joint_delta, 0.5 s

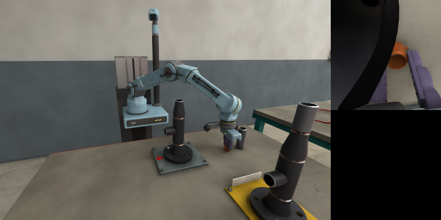R joints -26 63 6 56 -22 67 -69, 661 341 31, 2 7 -100, 99 -16 1, 25. Torso joints 439. Base. Camera 1163 -113 406, -91 28 -32, 29 96 0

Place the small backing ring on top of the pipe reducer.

R505459492516500530514475 B500500500
